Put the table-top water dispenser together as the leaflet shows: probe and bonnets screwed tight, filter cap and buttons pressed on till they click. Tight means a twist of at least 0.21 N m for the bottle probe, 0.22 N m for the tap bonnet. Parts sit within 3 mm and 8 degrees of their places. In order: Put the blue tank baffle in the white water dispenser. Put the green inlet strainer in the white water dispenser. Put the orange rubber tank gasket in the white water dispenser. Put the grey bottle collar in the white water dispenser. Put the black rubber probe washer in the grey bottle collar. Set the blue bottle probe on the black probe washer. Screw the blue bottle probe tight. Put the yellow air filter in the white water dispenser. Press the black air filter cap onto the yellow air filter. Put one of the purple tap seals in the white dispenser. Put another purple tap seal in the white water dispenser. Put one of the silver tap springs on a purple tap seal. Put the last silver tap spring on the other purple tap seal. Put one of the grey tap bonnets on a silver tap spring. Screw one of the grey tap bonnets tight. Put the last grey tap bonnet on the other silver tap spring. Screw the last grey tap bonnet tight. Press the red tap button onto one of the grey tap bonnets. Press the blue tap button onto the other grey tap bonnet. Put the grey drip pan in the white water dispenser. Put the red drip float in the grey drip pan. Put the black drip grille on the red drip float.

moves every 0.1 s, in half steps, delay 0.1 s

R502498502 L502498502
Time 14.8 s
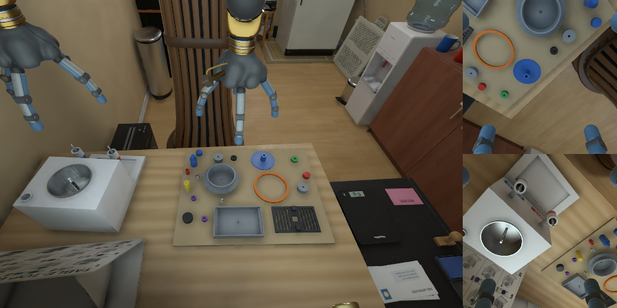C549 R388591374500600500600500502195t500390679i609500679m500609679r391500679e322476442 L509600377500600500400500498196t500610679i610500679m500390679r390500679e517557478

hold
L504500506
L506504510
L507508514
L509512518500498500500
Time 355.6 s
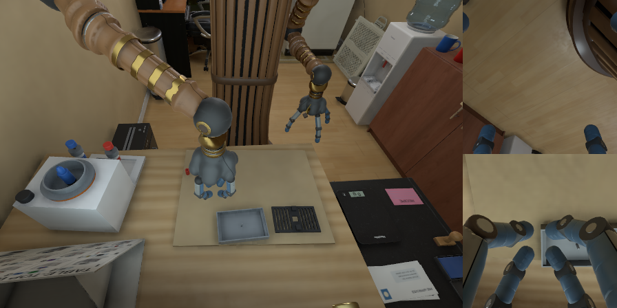C549 R496646338499600501578501437028t500476679i523500679m500524679r476500679e417531387 L606686462511599500403510478196t500610679i610500679m500390679r390500679e584609565

R577540483e571540479
R555538486
R532532493
R514516499
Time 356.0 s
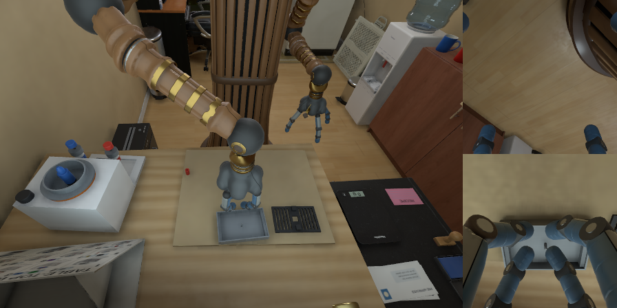C549 R513655334500600501579501438028t500476679i523500679m500524679r476500679e433539382 L606686462510599500403510478196t500610679i610500679m500390679r390500679e584609565

hold
R498498502
hold
hold
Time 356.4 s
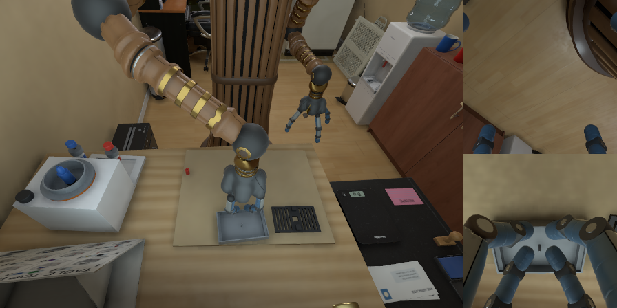C549 R515657334500600500579500438028t500476679i523500679m500524679r476500679e434541382 L606686462510599500403510478196t500610679i610500679m500390679r390500679e584609565

hold
hold
R498498500
hold
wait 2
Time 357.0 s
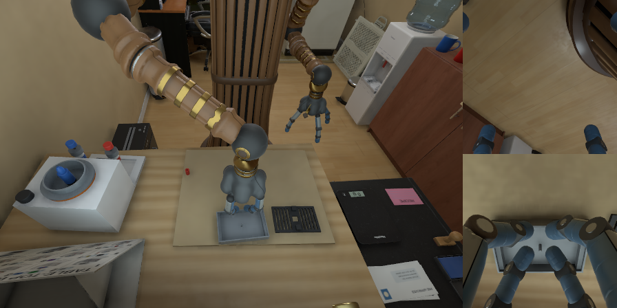C549 R514657333500600500579500438028t500476679i523500679m500524679r476500679e434541382 L606686462510599500403510478196t500610679i610500679m500390679r390500679e584609565

R500514502
R500528502
R500540502
R500544500e516526501
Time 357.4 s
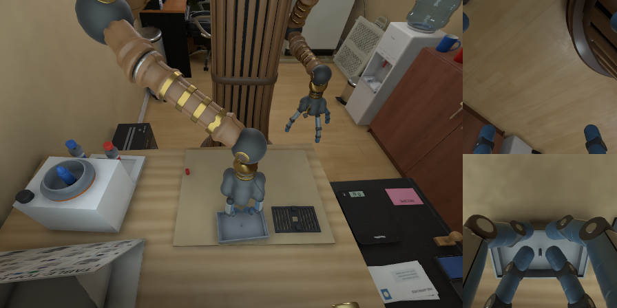C549 R514662333500600500579500438028t500476679i523500679m500524679r476500679e435543382 L606686462510599500403510478196t500610679i610500679m500390679r390500679e584609565

R500540502e518520499
R500528502e512518500
R500514504e506512500
Re502504500
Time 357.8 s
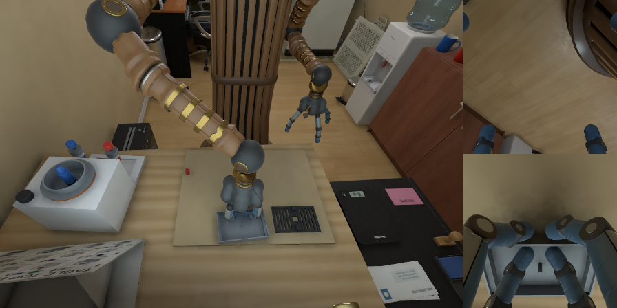C549 R514670333500600500579500438028t500476679i523500679m500524679r476500679e438548383 L606686462510599500403510478196t500610679i610500679m500390679r390500679e584609565

hold
Rt500503500i496500500m500497500r503500500
Rt500505500i494500500m500495500r505500500
Rt500505500m500494500
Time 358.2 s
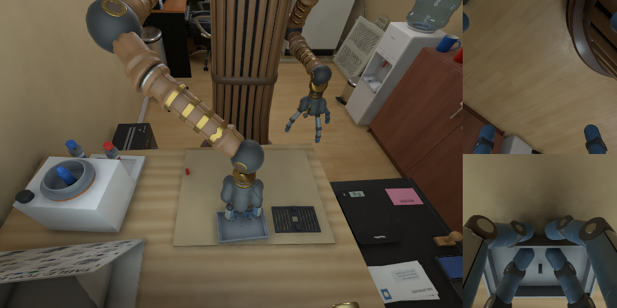C549 R514670333500600500579500438026t500477679i522500679m500523679r477500679e438548383 L606686462510599500403510478196t500610679i610500679m500390679r390500679e584609565

Rt500505500i494500500m500494500r505500500
Rt500505500i494500500m500494500r505500500
Rt500505500i494500500m500494500r505500500
Rt500505500i493500499m500493499r506500500
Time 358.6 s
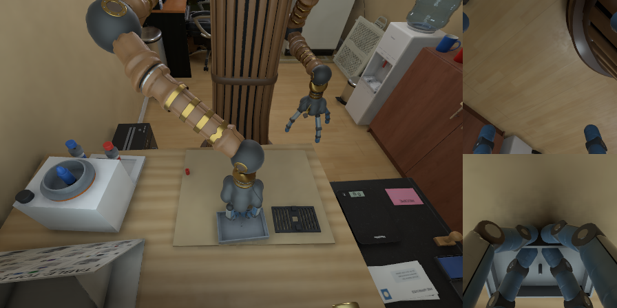C549 R514670333500600500579500438013t500484679i515500680m500516680r483500679e438548383 L606686462510599500403510478196t500610679i610500679m500390679r390500679e584609565

Rt500505500i493500499m500498499r506500500
Rt500501499i497501498m500497498r502500499
Rt500510494i484501490m500484491r515500491
Rt500518488i472501480m501471481r527499481
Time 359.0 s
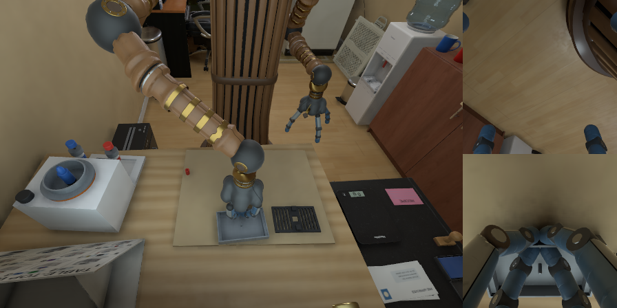C549 R514670333500600500579500438008t500486679i512499680m500514680r486500680e438548383 L606686462510599500403510478196t500610679i610500679m500390679r390500679e584609565

Rt500524483i464501472m501464473r535499473
Rm502466475r533499475
R500494502
R492480508t500522485i466502474
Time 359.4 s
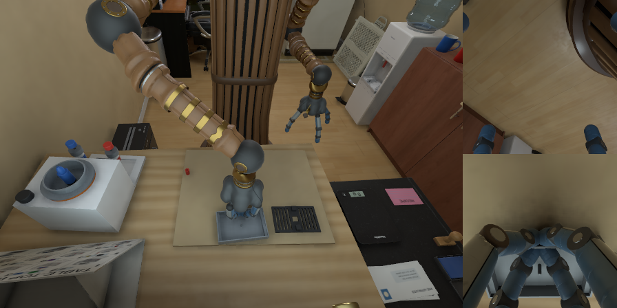C549 R514670333500600500579500438002t500489677i510499678m499511678r488501678e438548383 L606686462510599500403510478196t500610679i610500679m500390679r390500679e584609565

R479468519
R456464538
R436468555
R421474563502502500500e415466527
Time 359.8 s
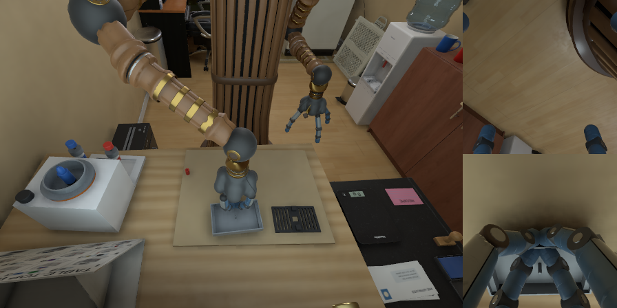C549 R507664339500600500579500438002t500489677i510499678m499511678r488501678e430544384 L606686462510599500403510478196t500610679i610500679m500390679r390500679e584609565

R417480569502504500500t500521485r532497475e415470533
R415484569502504498500e414474539
R413488569502504498500e414474545
R413488569502504500500
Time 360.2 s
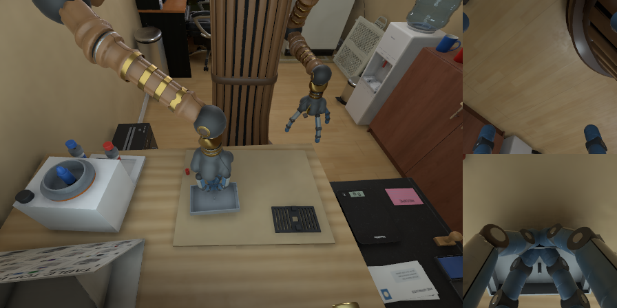C549 R489660354501600500577499436002t500489677i510499678m499511678r489501678e410537391 L606686462510599500403510478196t500610679i610500679m500390679r390500679e584609565

R413488569502504500500m503467475
R411490568502504500500e422478559
R413492567502504500500e425472561
R413492565502504500500e431474563
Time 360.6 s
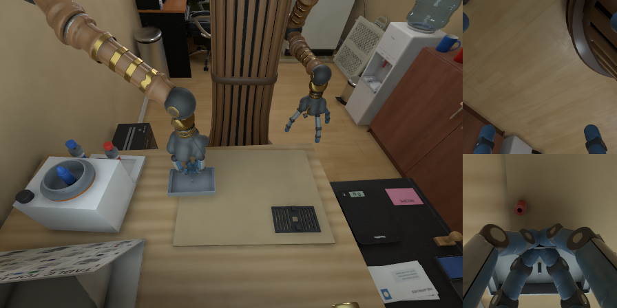C549 R469658369502600500575499434002t500489677i510499678m499511678r489501678e391532404 L606686462510599500403510478196t500610679i610500679m500390679r390500679e584609564

R411492564m504468476r532496476e433476569
R409494562502502500500e433472575
R411494560502504498500e439472578
R409494560502504498500e445468580
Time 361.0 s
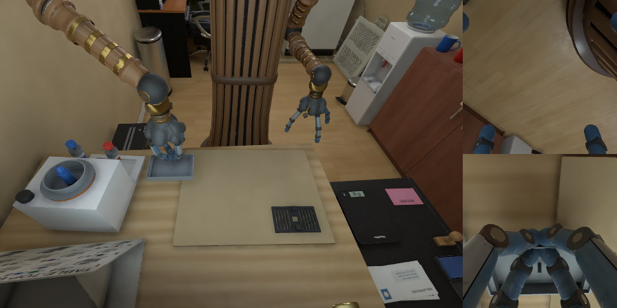C549 R449657383503600501574499432002t500489677i510499678m499511678r489501678e376526420 L606686462510599500403510478196t500610679i610500679m500390679r390500679e584609564

R408494558502504500500
R408498556502504500500
R406498552
R402498548500504500500e460484596
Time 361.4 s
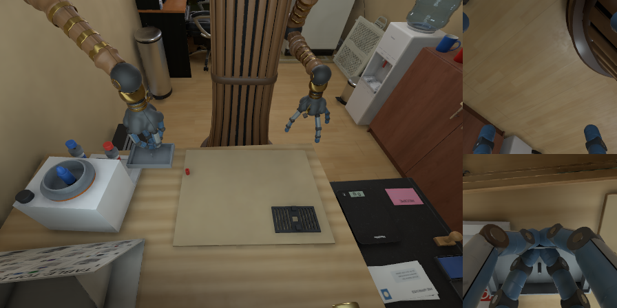C549 R428656395504600502572499430002t500489677i510499678m499511678r489501678e364519439 L606686462511599500403510478196t500610679i610500679m500390679r390500679e584609564

R400498542e457516620
R399500530502504500500i466503474m505468476r532495475e463524617
R397502514
R411508484500504500500
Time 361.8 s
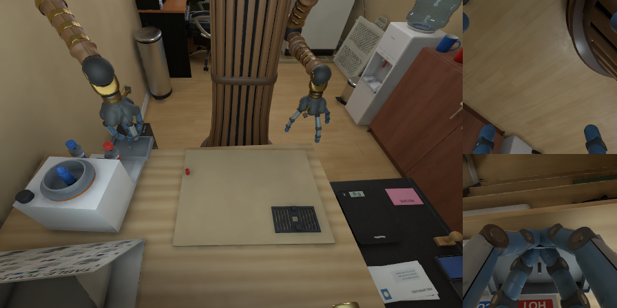C549 R405657403505600503570499428002t500489677i510499678m499511678r489501678e355520463 L605685462511599500403510478196t500610679i610500679m500390679r390500679e584610564

R430510455
R460508444
R484504451
R497500474
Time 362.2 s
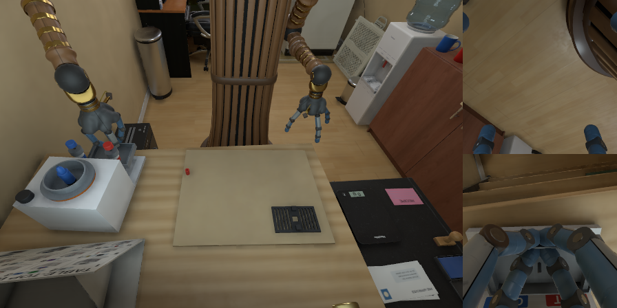C549 R392659394505600503569498427002t500489677i510499678m499511678r489501678e354522465 L606686462511599500403510478196t500610679i610500679m500390679r390500679e584610564

R500498494
Ri466504474m506468476r532494475
hold
hold
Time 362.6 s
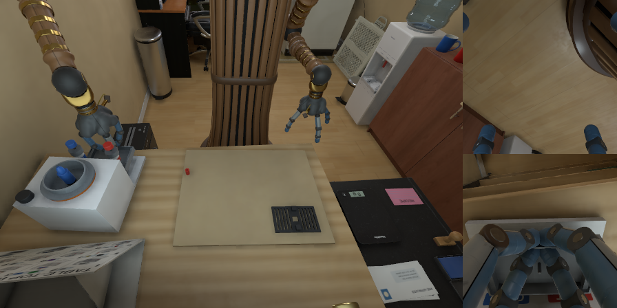C549 R391659391505600503569499427002t500489677i510499678m499511678r489501678e355523463 L606686462511599500403510478196t500610679i610500679m500390679r390500679e584610564

hold
R504496500
hold
hold
hold
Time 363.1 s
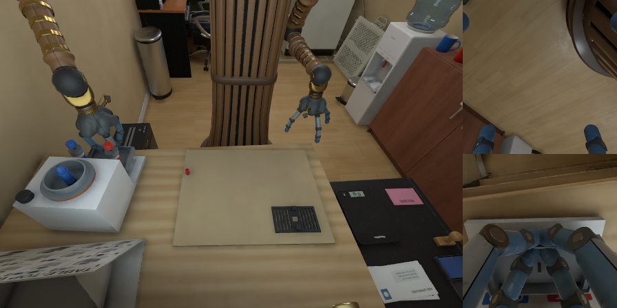C549 R392659391505600503569499427002t500489677i510499678m499511678r489501678e355523462 L606686462511599500403510478196t500610679i610500679m500390679r390500679e584610564

R502506496500500498500m507468476r532493475
R502514490e503510484
R503516486502502498500e505516482
R502514488e505518484
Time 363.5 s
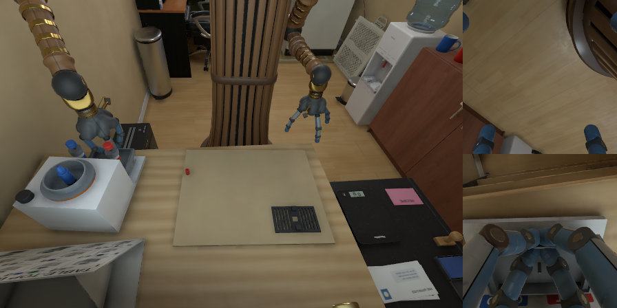C549 R392662390506600503568499427002t500489677i510499678m499511678r489501678e355524461 L606686462511599500403510478196t500610679i610500679m500390679r390500679e584610564

R502516494e502528496
R502516500i466505473m508468476e500536508
R500510498e500534510
R498502492e500524508
